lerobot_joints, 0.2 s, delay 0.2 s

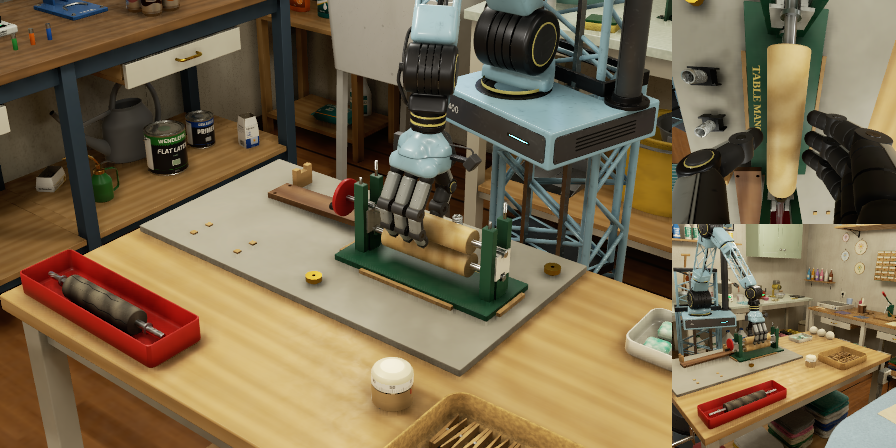R joints -15 21 19 126 -15 32 29, 502 268 112, 6 1 -100, 96 29 6, 56, tips 0 -40 176, 30 38 178, 0 38 178, -30 38 178. Torso joints 491. Base. Camera 1444 1498 936, -47 -75 -47, -84 54 -2
{"j1.pos": -14.8, "j2.pos": 20.6, "j3.pos": 19.5, "j4.pos": 126.4, "j5.pos": -15.1, "j6.pos": 31.8, "j7.pos": 28.9, "grip.pos": 36, "thumb_x.pos": 0.0, "thumb_y.pos": -40.4, "thumb_z.pos": 175.5, "index_x.pos": 30.3, "index_y.pos": 38.3, "index_z.pos": 178.0, "middle_x.pos": 0.0, "middle_y.pos": 38.4, "middle_z.pos": 178.1, "ring_x.pos": -30.3, "ring_y.pos": 38.1, "ring_z.pos": 177.9, "t1.pos": 491.1, "forward.pos": 0.0, "left.pos": 0.0, "turn_left.pos": 0.0}

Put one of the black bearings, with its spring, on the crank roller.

{"j1.pos": -13.4, "j2.pos": 17.6, "j3.pos": 20.9, "j4.pos": 125.6, "j5.pos": -12.8, "j6.pos": 35.4, "j7.pos": 26.8, "grip.pos": 37, "thumb_x.pos": 0.0, "thumb_y.pos": -41.7, "thumb_z.pos": 175.5, "index_x.pos": 30.3, "index_y.pos": 38.0, "index_z.pos": 177.9, "middle_x.pos": 0.0, "middle_y.pos": 38.1, "middle_z.pos": 178.0, "ring_x.pos": -30.3, "ring_y.pos": 38.2, "ring_z.pos": 177.8, "t1.pos": 491.2, "forward.pos": 0.0, "left.pos": 0.0, "turn_left.pos": 0.0}
